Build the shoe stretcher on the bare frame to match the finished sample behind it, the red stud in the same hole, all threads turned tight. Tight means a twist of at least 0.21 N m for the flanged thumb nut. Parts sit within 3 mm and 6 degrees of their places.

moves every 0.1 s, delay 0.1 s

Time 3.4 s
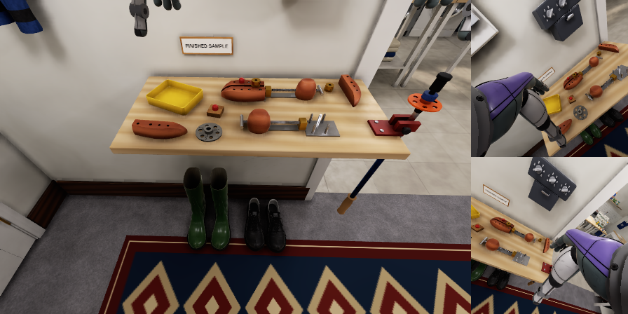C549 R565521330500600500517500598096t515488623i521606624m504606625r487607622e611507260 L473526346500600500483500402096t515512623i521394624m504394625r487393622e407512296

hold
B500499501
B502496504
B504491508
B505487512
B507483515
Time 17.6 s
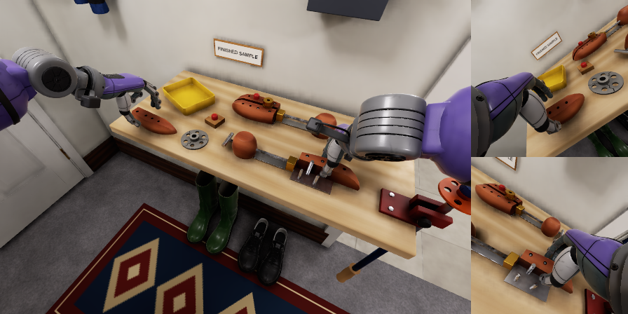C549 R552594330491600502544502590035t516520624i524570625m506570625r490543556e608525268 L443590368511598517449520416052t515487624i524420625m506420625r490459566e388538277

R500487500t500498500i500502500m500502500 L500511500t500496500i500505500m501505500
R502478502t500495500i500507500m500506500r500499502 L499508500t500496500i500505500m500505500
R511474512499501499500i500508500m500507500r500499505 Lt500496500i500505500m500505500
R522476523499501498500t500498500r500497506 L500501500t500496500i500505500m500505500
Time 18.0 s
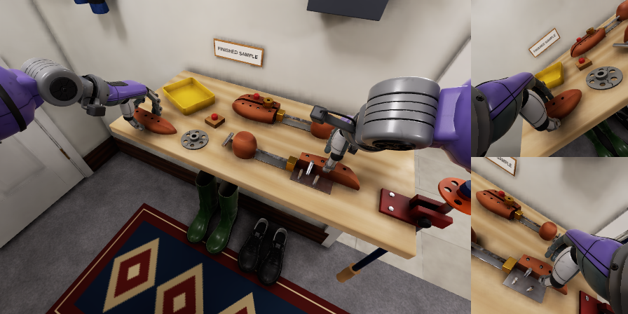C549 R554586331491600502545502589045t516516624i524576625m506576625r490542558e609521267 L443594368511598517449520416040t516482624i524427625m506426625r490459566e388539277

R532484533499500497500r500498506 Lt499496500i500505500m500505500
R537494537500500497500r500499505e499495501 Lt499496500i500505500m500505500
R539499540500501497500t499500500 Lt500497499i500502499m500502499
R539500540500501497500r500500502 Lt501488498i499505499m500505498r500500498
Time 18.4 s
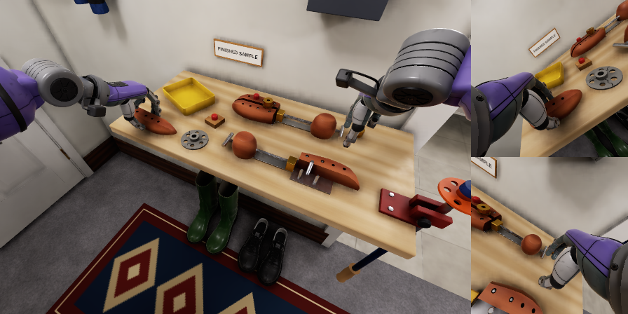C549 R569582347495600501545502589048t515515624i524579625m506578625r490540565e608519267 L443594368511598517449520416036t515481625i524430626m507430626r490459566e388539277

R536505537500500497500 Lt502480496i499508498m499508497r500500497
R530510531500500497500 Lt502478495i499510498m499509497
R521518522 Lt502478494i499512497m499511496r500500497
R511522512501500498500 Lr500500497
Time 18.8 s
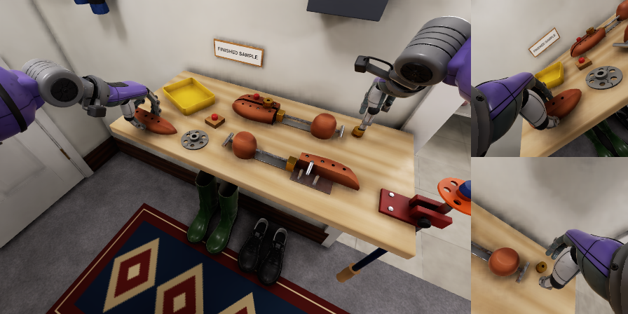C549 R582586360499600499546501589048t515515624i524579625m506578625r490540566e605522272 L443594368510598517449520416033t515478624i524430625m506430625r490459563e388539277

R503517504 L500498500
R500508501 L501495500m500511497r500500497
R500502500 L503487498
L508481494r500499497
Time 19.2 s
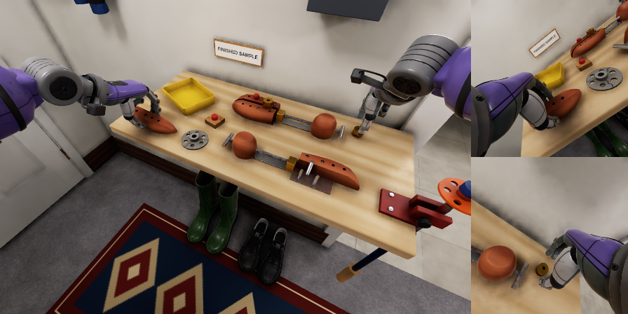C549 R583590361500600500546500589048t515515624i524579625m506578625r490540566e605524272 L444592368511598517449520416033t515479624i524431625m506431625r490459559e388538277

L520481484
L533486475
L542490469500499500500r499499499
L547493465
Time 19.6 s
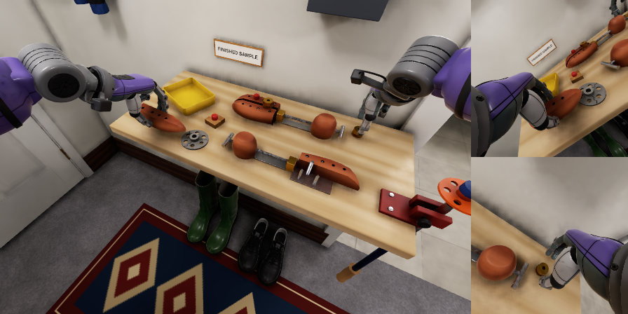C549 R583591361500600500546500589048t515515624i524579625m506578625r490540566e605524272 L456585359510598517449520416033t515479624i524431625m506431625r490458557e387537276

L547495464499499500500
L547496465499498500500e511506515
L549496465e515506520
L549495466500499500500
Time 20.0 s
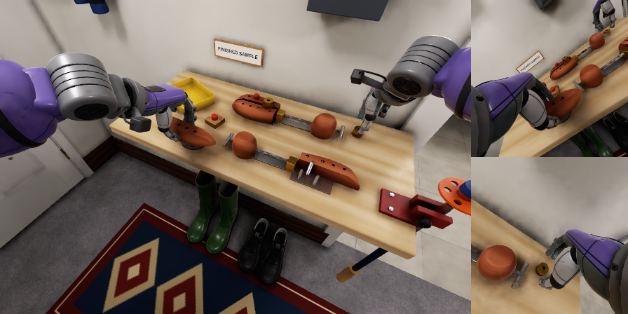C549 R583590361500600500546500589048t515515624i524579625m506578625r490540566e605524272 L476583344510598517451520415033t515479624i524431625m506431625r489458556e391540281

L551495468500499500500
L552495471
L554495476500499500500e546512537
L556495480e554510537
